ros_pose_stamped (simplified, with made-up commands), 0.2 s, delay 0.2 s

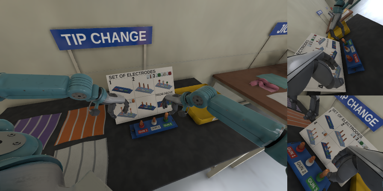R 547 136 128, 5 14 -99, 46 88 15, 31, tips 15 24 124, 21 69 125, 5 70 125. L 372 319 158, 0 0 -100, -95 31 0, 40, tips 15 -20 124, 21 -74 125, 4 -74 125. Base. Head 31 39. Camera 145 45 543, 66 41 -63, 52 -85 0
right_pose: {position: {x: 0.5471, y: 0.1361, z: 0.1278}, orientation: {x: 0.239, y: 0.968, z: 0.073, w: 0.008}}
right_gripper: {position: 0.0309}
right_thumb: {thumb_x: 0.0152, thumb_y: 0.0235, thumb_z: 0.1241}
right_index: {index_x: 0.0213, index_y: 0.0694, index_z: 0.1251}
right_middle: {middle_x: 0.0046, middle_y: 0.0696, middle_z: 0.1251}
left_pose: {position: {x: 0.3720, y: 0.3192, z: 0.1577}, orientation: {x: -0.588, y: 0.809, z: -0.001, w: 0.002}}
left_gripper: {position: 0.0396}
left_thumb: {thumb_x: 0.0148, thumb_y: -0.0195, thumb_z: 0.1239}
left_index: {index_x: 0.0207, index_y: -0.0739, index_z: 0.1253}
left_middle: {middle_x: 0.0044, middle_y: -0.0744, middle_z: 0.1249}
base: {forward: 0.0000, left: 0.0000, turn_left: 0.000}
head: {pan: 0.549, tilt: 0.680}

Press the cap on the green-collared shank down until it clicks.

right_pose: {position: {x: 0.5481, y: 0.1349, z: 0.1327}, orientation: {x: 0.260, y: 0.957, z: 0.128, w: 0.005}}
right_gripper: {position: 0.0313}
right_thumb: {thumb_x: 0.0151, thumb_y: 0.0236, thumb_z: 0.1241}
right_index: {index_x: 0.0212, index_y: 0.0694, index_z: 0.1250}
right_middle: {middle_x: 0.0046, middle_y: 0.0695, middle_z: 0.1251}
left_pose: {position: {x: 0.3719, y: 0.3193, z: 0.1575}, orientation: {x: -0.588, y: 0.809, z: -0.001, w: 0.002}}
left_gripper: {position: 0.0399}
left_thumb: {thumb_x: 0.0150, thumb_y: -0.0195, thumb_z: 0.1239}
base: {forward: -0.0001, left: -0.0002, turn_left: 0.000}
